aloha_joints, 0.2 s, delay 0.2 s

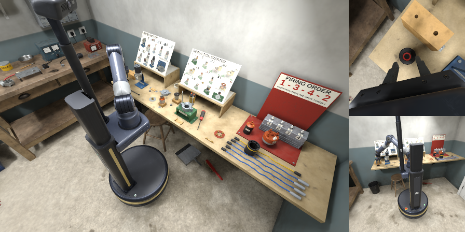R joints -56 61 59 0 40 0, 431 543 886, 19 28 -94, 82 -57 0, 48. Torso joints 536. Base. Camera -321 -719 1771, 53 44 -73, 63 -77 0
[-0.971, 1.069, 1.028, -0.002, 0.698, 0.005, 0.43, 0.536, 0.000, 0.000, 0.000]

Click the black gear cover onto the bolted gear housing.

[-0.972, 1.100, 1.003, -0.002, 0.693, 0.005, 0.43, 0.536, 0.000, 0.000, 0.000]
